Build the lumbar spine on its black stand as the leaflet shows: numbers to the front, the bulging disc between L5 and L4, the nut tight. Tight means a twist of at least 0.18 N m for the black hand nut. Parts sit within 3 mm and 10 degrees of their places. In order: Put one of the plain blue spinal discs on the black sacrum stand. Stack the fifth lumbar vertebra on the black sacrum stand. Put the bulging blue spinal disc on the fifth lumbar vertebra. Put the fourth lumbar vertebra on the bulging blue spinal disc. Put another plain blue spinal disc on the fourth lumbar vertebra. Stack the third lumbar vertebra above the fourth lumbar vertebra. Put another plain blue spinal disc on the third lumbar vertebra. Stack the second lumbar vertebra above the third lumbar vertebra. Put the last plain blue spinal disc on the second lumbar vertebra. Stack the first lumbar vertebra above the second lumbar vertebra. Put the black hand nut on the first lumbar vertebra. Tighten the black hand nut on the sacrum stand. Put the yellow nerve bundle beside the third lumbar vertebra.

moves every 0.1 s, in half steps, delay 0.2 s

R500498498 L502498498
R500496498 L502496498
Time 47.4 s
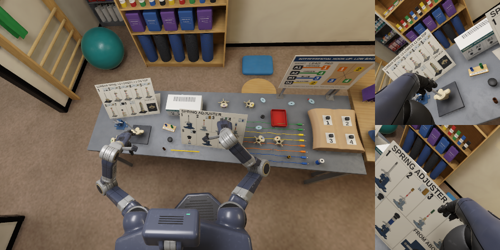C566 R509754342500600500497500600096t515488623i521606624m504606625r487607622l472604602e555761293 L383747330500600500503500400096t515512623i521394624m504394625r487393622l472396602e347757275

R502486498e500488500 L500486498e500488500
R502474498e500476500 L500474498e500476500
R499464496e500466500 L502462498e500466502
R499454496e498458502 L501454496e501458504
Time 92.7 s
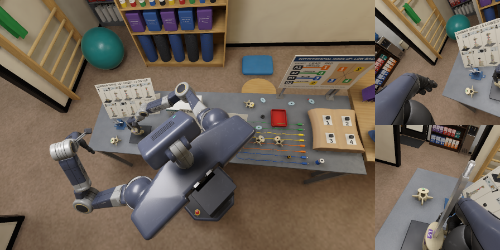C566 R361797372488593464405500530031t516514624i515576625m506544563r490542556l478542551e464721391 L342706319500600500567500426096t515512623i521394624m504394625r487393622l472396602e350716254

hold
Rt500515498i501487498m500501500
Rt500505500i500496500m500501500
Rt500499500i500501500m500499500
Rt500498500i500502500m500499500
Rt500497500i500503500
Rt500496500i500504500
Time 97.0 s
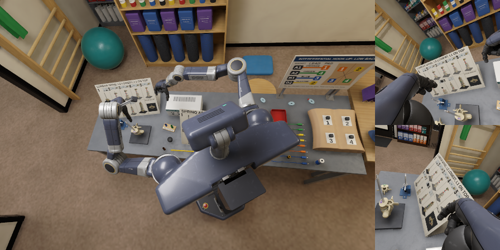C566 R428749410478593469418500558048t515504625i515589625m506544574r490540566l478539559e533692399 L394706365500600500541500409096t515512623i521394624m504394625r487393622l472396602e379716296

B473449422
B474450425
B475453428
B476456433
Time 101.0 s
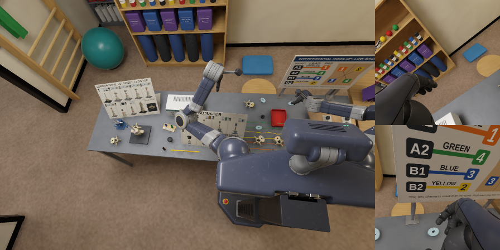C566 R634783402471593524564500577030t515516625i515578625m506544574r490540566l478539559e681694325 L509706397500600500487500401096t515512623i521394624m504394625r487393622l472396602e465716348

R590552495500526498500e513538480
R591546501500526500500e509536482
R593540509500526500500e509542480
R589540524500520500500e504548485
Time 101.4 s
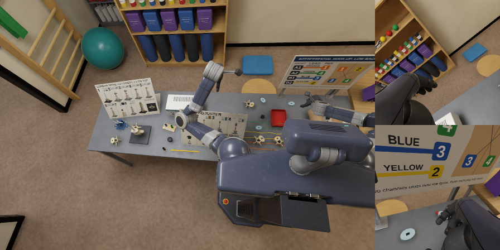C566 R655796401476593529578500562030t515516625i515578625m506544574r490540566l478539559e686703319 L509706397500600500487500401096t515512623i521394624m504394625r487393622l472396602e465716348

R581542537500514500500e491544508
R564542544502508498500e480534526
R547544541502504498500
R532534533e479538520
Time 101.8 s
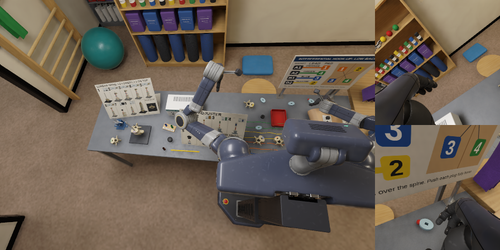C566 R674805408480593532586501551030t515516625i515578625m506544574r490540566l478539559e686713317 L509706397500600500487500401096t515512623i521394624m504394625r487393622l472396602e465716348

R520522523e485538507
R508510511
hold
R498498498
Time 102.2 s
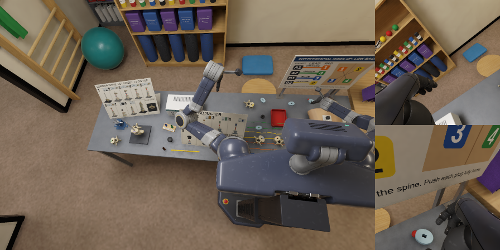C566 R681812414481593532587500550030t515516625i515578625m506544574r490540566l478539559e682720320 L509706397500600500487500401096t515512623i521394624m504394625r487393622l472396602e465716348

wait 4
R498498498
hold
hold
hold
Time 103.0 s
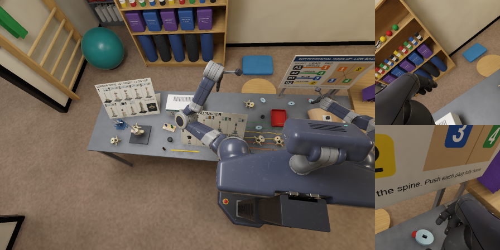C566 R681812414481593533587500550030t515516625i515578625m506544574r490540566l478539559e682721321 L509706397500600500487500401096t515512623i521394624m504394625r487393622l472396602e465716348

R498506502
R499512508500498500500
R498518514
R501522516500498500500
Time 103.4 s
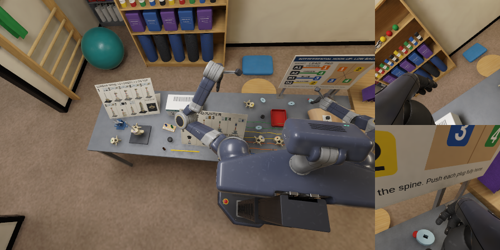C566 R680814415481593532586500550030t515516625i515578625m506544574r490540566l478539559e681722321 L509706397500600500487500401096t515512623i521394624m504394625r487393622l472396602e465716348

R498526512
R499526508500498500500
R498524502
R500518498
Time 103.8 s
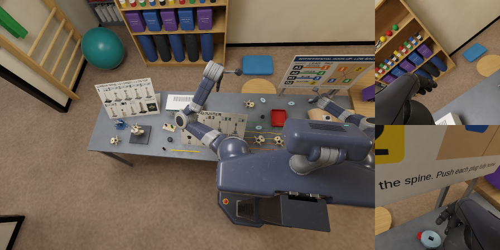C566 R680819419480593532586500552030t515516625i515578625m506544574r490540566l478539559e678726324 L509706397500600500487500401096t515512623i521394624m504394625r487393622l472396602e465716348

R500514498
R502510498
hold
hold
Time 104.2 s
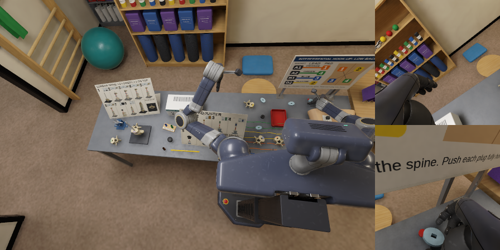C566 R680823419480593532585500552030t515516625i515578625m506544574r490540566l478539559e675729326 L509706397500600500487500401096t515512623i521394624m504394625r487393622l472396602e465716348

hold
Rt499505500i500495500
hold
Ri500495500
Rt500505500i500495500
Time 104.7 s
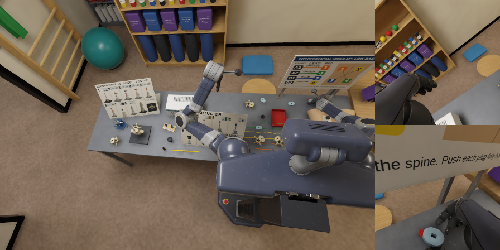C566 R680823419480593532585500552029t516516625i515576626m506544574r490540566l478539559e675730326 L509706397500600500487500401096t515512623i521394624m504394625r487393622l472396602e465716348

Rt500506500i500495500
Ri500495500
Rt499507500i500494500
Rt499507499i500494500
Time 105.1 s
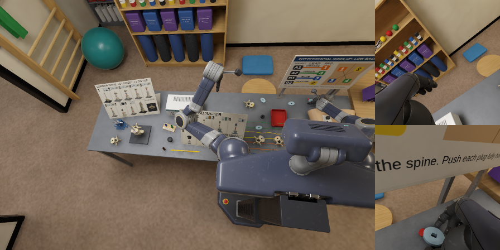C566 R680823419480593532585501552023t516519625i515570626m506544574r490540566l478539559e675730326 L509706397500600500487500401096t515512623i521394624m504394625r487393622l472396602e465716348

Rt499507499i500494500
Rt499503499i500498499
Rt499506498i500495498r500500499
Rt500511498i501491497m500500497r500500497l501500498
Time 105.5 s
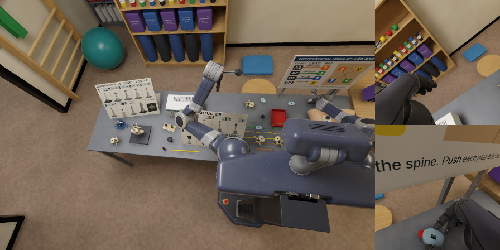C566 R680823419480593532585500552017t516523625i515565626m506544574r490540566l478539559e675730326 L509706397500600500487500401096t515512623i521394624m504394625r487393622l472396602e465716348

hold
Rm500500497r500500497l501501497
Rm500500497r500500497
hold
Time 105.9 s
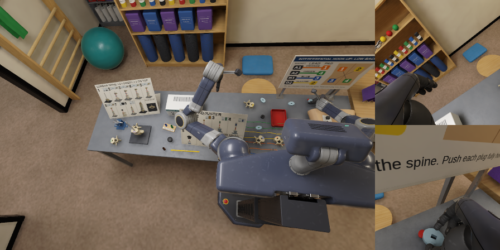C566 R680823419480593532585500552016t516523625i515565625m506544571r491540563l479540557e675730326 L509706397500600500487500401096t515512623i521394624m504394625r487393622l472396602e465716348

Rm500500497r500500497l500500498
R500498498
R500488498m500500497r500500497l500500498e503488506
R499470496t500508498i501493498m500500497r499501498l500501498e512476500
R498452490t500506499i500495499e521466492
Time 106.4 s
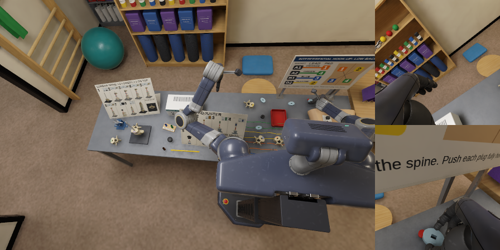C566 R680823419480593532585501552016t516524625i515565625m506544568r491540560l479540554e675730326 L509706397500600500487500401096t515512623i521394624m504394625r487393622l472396602e465716348

R495432481t500505499m499500500r499502500e531452481
R493414471m500500502r500501501l500499501e539440469
R489398461r500501502e542428461
R486386454e539416455
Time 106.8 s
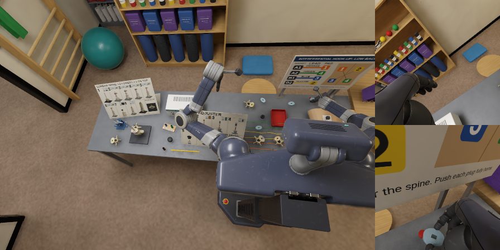C566 R680813417480593532585500552016t516524625i515566625m506544565r490541558l478541553e680722323 L509706397500600500487500401096t515512623i521394624m504394625r487393622l472396602e465716348

R486380450t500507499i501493499e533408454
R485378448t500508498i501492498r500500499e523406454
R483378448i502491498m500500499l501501499e516408449
R483378448t501509498i502490497m500501498r500501498l501501498e511422443
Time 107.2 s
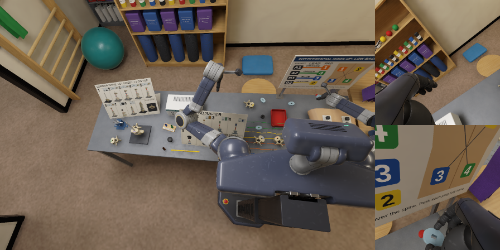C566 R677789408481593532585500552016t515524625i515566625m507544567r490542560l478540554e689704313 L509706397500600500487500401096t515512623i521394624m504394625r487393622l472396602e465716348

R481378446m500500497r500501498e510444436
R477380447m500501498r500501498e513478429
R455400449t501510498l500501499e510494448
R418434449e506514485
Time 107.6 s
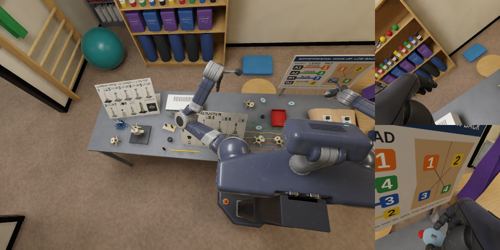C566 R674762397481593532586500552016t515524624i516565625m507545565r490543558l479541552e692687299 L509706397500600500487500401096t515512623i521394624m504394625r487393622l472396602e465716348

R391466453498498500500e500514522
R378488460498494500500e492504550
R385496466500480502500e491500542
R408498473500460502500e499502508
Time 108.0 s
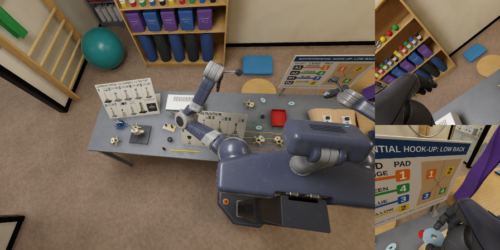C566 R658747386481593532585500552016t516524624i516565625m507545563r490543557l478542551e693688294 L509706397500600500487500401096t515512623i521394624m504394625r487393622l472396602e465716348

R434498479500446500500e507504479
R453498484500442502500e508508464
R462498488500442502500e510510462
R466498493500442502500e507506468
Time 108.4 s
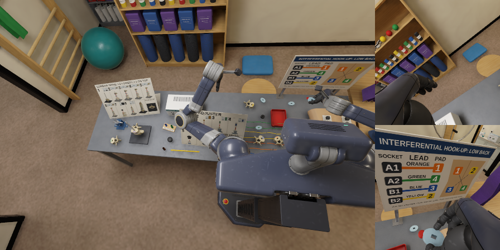C566 R637746380473593526569500573016t516524624i516565625m507545563r490543557l478542551e693688297 L509706397500600500487500401096t515512623i521394624m504394625r487393622l472396602e465716348

R471500495500442502500
R471500495500442500500
R470498493500442500500
R470496493500442502500t502509498i500492498
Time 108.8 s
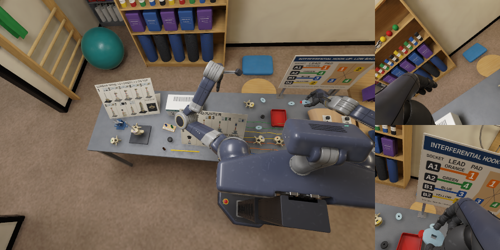C566 R629746377464593511531501595016t516524624i516565625m507545563r490543557l478542551e694689290 L509706397500600500487500401096t515512623i521394624m504394625r487393622l472396602e465716348

R470498493502442502500t502510498
R470500493502442500500t502508499i501493499
R468498493500442500500t501505499i501495499m500499501r500500501l500499501
R468498493500442500500t500504500m500499502r500499502l500499502e492546548
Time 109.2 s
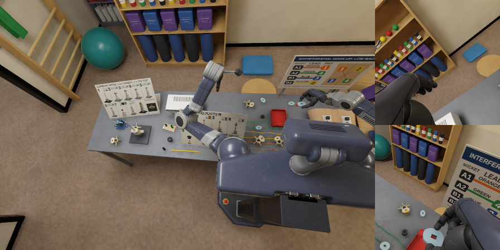C566 R622746376462593495487500599016t517524624i515565625m507545563r490543557l478542551e695695291 L509706397500600500487500401096t515512623i521394624m504394625r487393622l472396602e465716348

R468500493502442500500m500499503e487540553
R468500493502442500500t499505499m500500503r500499502l501499502e482534560
R469502495500442500500e477524567
R471502499500442500500e471516572
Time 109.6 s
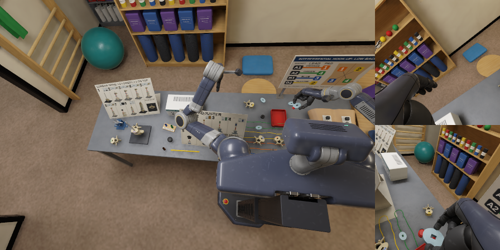C566 R616746374468593479446500584017t517523625i515565625m507544565r490542558l478541553e693705301 L509706397500600500487500401096t515512623i521394624m504394625r487393622l472396602e465716348

R472502501500442500500e464516575
R472502505500442500500e458510576
R475504508500442500500e452502577
R477506510500444500500e446500576
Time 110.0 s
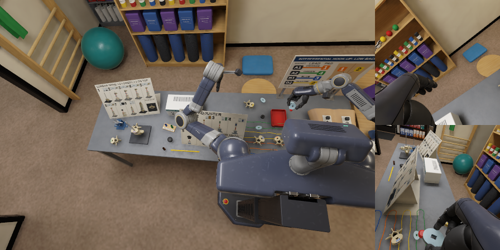C566 R609747374480593468414500552017t516523625i515565625m507544567r490542560l479540554e687710316 L509706397500600500487500401096t515512623i521394624m504394625r487393622l472396602e465716348

R478506514502444500500t501507499e439500573
R481508517502442500500e431490572
R483512521500442500500t501506499m500500501r500500501l500500501e423482572
R484512525500444500500e414488567
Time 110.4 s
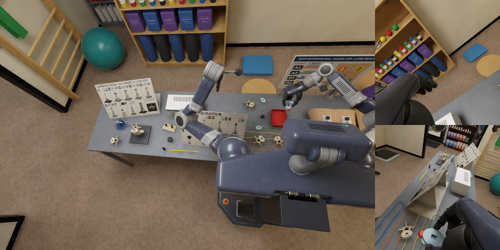C566 R605748376496593463401499510017t516523625i515565625m507544567r490542560l479540554e676710332 L509706397500600500487500401096t515512623i521394624m504394625r487393622l472396602e465716348

R486510523502446500500e414494557
R487510520502452500500t500507499i500493498m500500499r500500499l500500499e418492546
R492508515500462500500t500506499i500494499e429490536
R496504511500472500500t500505499i501495499
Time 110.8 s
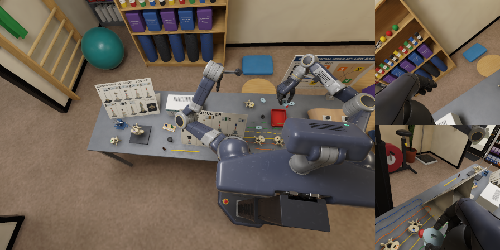C566 R602751382512593464406499467016t517524625i515565625m507544568r490542561l479540555e658707347 L509706397500600500487500401096t515512623i521394624m504394625r487393622l472396602e465716348

R497502507502482500500l501500500
R500500500m500500501r500500501
Rl500500501
hold
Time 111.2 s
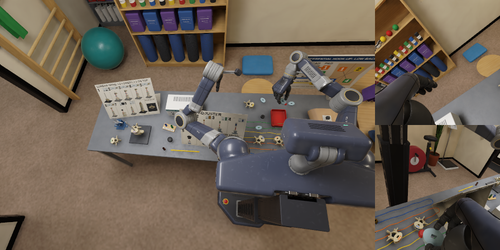C566 R600752386519593468415499447016t516523625i515565626m507544567r490542560l478540554e647706352 L509706397500600500487500401096t515512623i521394624m504394625r487393622l472396602e465716348

hold
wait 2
R503500495
hold
hold
